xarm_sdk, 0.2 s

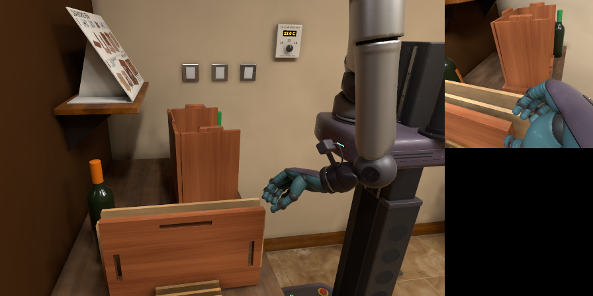R 358 157 263, 70 -1 -72, 6 -100 6, 31, tips 15 24 124, 21 70 125, 4 70 125, -12 70 122, -27 73 109. Base. Camera 583 721 631, -17 -92 -37, -99 17 2
arm.set_servo_cartesian([357.7, 157.0, 262.7, 174.9, -43.8, 6.9])
arm.set_gripper_position(275)
arm.move_thumb(15.0, 23.9, 124.4)
arm.move_index(20.7, 69.6, 125.1)
arm.move_middle(4.4, 70.2, 125.0)
arm.move_ring(-12.1, 70.4, 121.7)
arm.move_little(-27.4, 73.1, 109.3)
base.move(0.0, 0.0, 0.0)

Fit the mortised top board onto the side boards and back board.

arm.set_servo_cartesian([366.9, 156.0, 254.2, 174.9, -43.8, 7.0])
arm.set_gripper_position(273)
arm.move_thumb(15.0, 23.4, 124.4)
arm.move_index(20.8, 70.1, 125.1)
arm.move_middle(4.4, 70.6, 125.1)
arm.move_little(-27.3, 73.8, 109.3)
base.move(0.1, 0.1, 0.0)
